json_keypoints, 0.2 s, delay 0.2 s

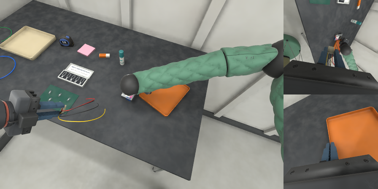R 798 -58 841, 43 -59 -69, -81 -59 0, 2. L 630 315 1034, 30 -62 -73, 53 -53 66, 22. Camera 388 125 1473, 48 -17 -86, -23 -97 6
{"right": {"points": [746.5, 12.3, 924.0, 806.6, -51.5, 841.2, 788.6, -64.5, 841.2]}, "left": {"points": [594.2, 388.4, 1121.4, 641.4, 303.6, 1047.8, 619.2, 325.5, 1020.1]}}

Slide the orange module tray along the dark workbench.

{"right": {"points": [712.3, -29.8, 923.1, 785.7, -77.4, 840.3, 772.8, -93.0, 840.3]}, "left": {"points": [594.2, 388.1, 1121.6, 635.6, 309.1, 1040.8, 624.9, 319.6, 1027.5]}}
